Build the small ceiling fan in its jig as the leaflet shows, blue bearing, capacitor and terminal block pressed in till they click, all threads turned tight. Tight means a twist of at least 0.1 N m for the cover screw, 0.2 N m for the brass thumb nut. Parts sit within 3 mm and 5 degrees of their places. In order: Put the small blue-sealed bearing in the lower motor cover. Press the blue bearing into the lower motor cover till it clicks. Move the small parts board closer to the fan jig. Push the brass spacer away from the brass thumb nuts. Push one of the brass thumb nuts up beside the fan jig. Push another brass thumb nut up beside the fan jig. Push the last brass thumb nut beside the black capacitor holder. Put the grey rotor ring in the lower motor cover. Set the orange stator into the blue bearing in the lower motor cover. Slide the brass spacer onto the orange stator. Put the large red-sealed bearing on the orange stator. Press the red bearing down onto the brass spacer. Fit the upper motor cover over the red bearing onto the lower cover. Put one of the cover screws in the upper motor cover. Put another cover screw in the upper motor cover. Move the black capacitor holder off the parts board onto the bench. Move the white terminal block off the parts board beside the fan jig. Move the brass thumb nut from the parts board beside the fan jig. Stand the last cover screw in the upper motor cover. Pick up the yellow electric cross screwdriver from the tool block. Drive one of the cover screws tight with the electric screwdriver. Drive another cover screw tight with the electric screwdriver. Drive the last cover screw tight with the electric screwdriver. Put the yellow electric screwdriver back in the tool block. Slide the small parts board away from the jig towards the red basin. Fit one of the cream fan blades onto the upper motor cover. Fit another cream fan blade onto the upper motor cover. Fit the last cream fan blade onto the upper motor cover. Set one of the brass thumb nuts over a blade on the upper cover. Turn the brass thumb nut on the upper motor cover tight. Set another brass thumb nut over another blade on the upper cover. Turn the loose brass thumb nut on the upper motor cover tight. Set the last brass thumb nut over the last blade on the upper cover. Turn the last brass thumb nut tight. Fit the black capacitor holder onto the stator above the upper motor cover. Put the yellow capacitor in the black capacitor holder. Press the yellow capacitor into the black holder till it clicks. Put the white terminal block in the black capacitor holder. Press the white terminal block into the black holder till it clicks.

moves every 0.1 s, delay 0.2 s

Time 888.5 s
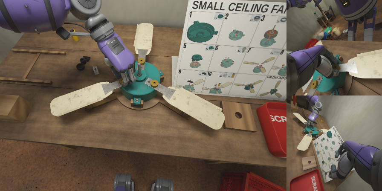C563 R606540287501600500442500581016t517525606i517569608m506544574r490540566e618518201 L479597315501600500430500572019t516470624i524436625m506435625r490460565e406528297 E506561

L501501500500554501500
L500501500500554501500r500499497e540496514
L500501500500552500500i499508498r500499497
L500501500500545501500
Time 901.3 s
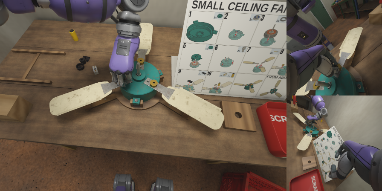C563 R606539287501600500441500581016t517525606i517569608m506544574r490540566e617518201 L480596315501600500530500595006t520463623i522439625m506445623r490457556e429528307 E506561

L496505502500512500500t497488496i500507498m500498501
Lt497491497i501505499m500495503
Lt496492497
L497506502501501500500t496494498i501503500m500497501
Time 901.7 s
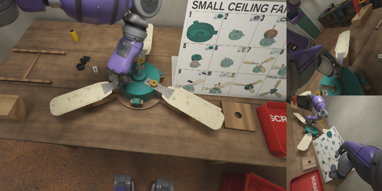C562 R606540287501600500441500581016t517525606i517569608m506544574r490540566e618518201 L480596314500600499554501584004t520463623i522440624m506448621r490457556e433527308 E506561

Lt496495498
Lt497493497
Li500503499
L498506503t497497499i501499500m500497501r500500502
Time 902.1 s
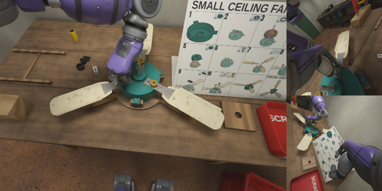C562 R606540287501600500441500581016t517525606i517569608m506544574r490540566e618518201 L480596314500600499555501584006t519464623i522441624m506444623r490457556e433527308 E506561

Lt497506501i501493501m501490502r500502506
Lt497513501i502489501m501486502r500502507
Lt497515502i502489502m501485503
Lt498516502i502488502m500486503r500501505
Lt499505500i500496500m500486504
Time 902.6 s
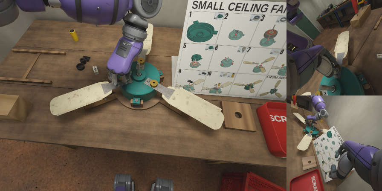C562 R606539287501600500442500581016t517525606i517569608m506544574r490540566e618518201 L480596315500600499555501583012t517465623i522438624m506439623r490459561e433527308 E506561

Li499500500m501484505
L498503500t500498500i500501500m501483506
L498497499i500501500m501482506
L499491499m500493502
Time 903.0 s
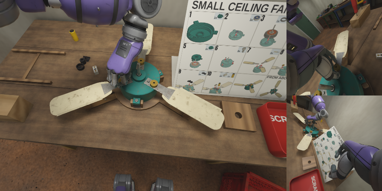C563 R606539287501600500442500581016t517525606i517569608m506544574r490540566e618518201 L480596315501600499555500583031t515479624i524428625m506436621r490460566e433527308 E506561

L501485500m500506499
L501487500m500508498
L500492500m500506499
hold
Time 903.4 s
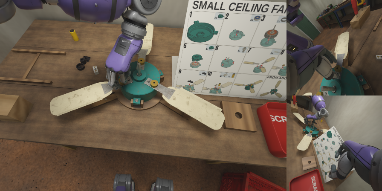C563 R606539287501600500442500581016t517525606i517569608m506544574r490540566e618518201 L480593315501600500555500583037t515477625i524429625m506423627r490460566e432526308 E506561

hold
Lm500501500
L500499501t500501500i500499500m500499500
L498492501500498500500
L496486503500496500500
